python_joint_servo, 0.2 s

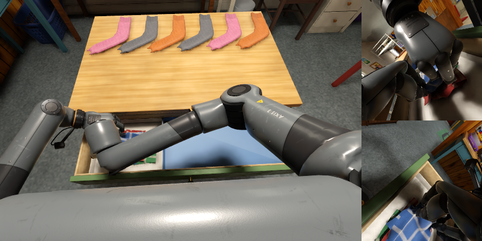R joints 59 2 -93 97 37 -66 20, 305 226 52, 20 -28 -94, 0 96 -29, 0, tips 16 36 125, 24 50 125, 6 52 125, -14 43 56. L joints -12 45 -6 115 94 -74 -80, 384 222 52, 8 -29 -95, 1 96 -29, 0, tips 16 -36 124, 24 -50 125, 6 -48 125, -14 -43 57. Torso joints 591. Base. Head -3 63. Camera 113 -4 661, 45 -3 -89, -6 -100 0
right.servo_j([1.028, 0.043, -1.622, 1.686, 0.654, -1.160, 0.343])
right.gripper.move(0.000)
right.move_thumb(0.016, 0.036, 0.125)
right.move_index(0.024, 0.050, 0.125)
right.move_middle(0.006, 0.052, 0.125)
right.move_ring(-0.014, 0.043, 0.056)
left.servo_j([-0.208, 0.792, -0.102, 2.001, 1.645, -1.295, -1.402])
left.gripper.move(0.000)
left.move_thumb(0.016, -0.036, 0.124)
left.move_index(0.024, -0.050, 0.125)
left.move_middle(0.006, -0.048, 0.125)
left.move_ring(-0.014, -0.043, 0.057)
torso.move(0.591)
base.move(0.000, 0.000, 0.000)
head.move(-0.059, 1.098)

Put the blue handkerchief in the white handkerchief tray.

right.servo_j([1.028, 0.038, -1.620, 1.681, 0.651, -1.153, 0.344])
right.gripper.move(0.001)
right.move_thumb(0.017, 0.033, 0.123)
right.move_index(0.025, 0.061, 0.125)
right.move_middle(0.006, 0.062, 0.124)
right.move_ring(-0.014, 0.040, 0.063)
left.servo_j([-0.208, 0.798, -0.099, 2.002, 1.643, -1.297, -1.399])
left.gripper.move(0.002)
left.move_thumb(0.017, -0.033, 0.122)
left.move_index(0.025, -0.061, 0.125)
left.move_middle(0.006, -0.063, 0.125)
left.move_ring(-0.014, -0.043, 0.064)
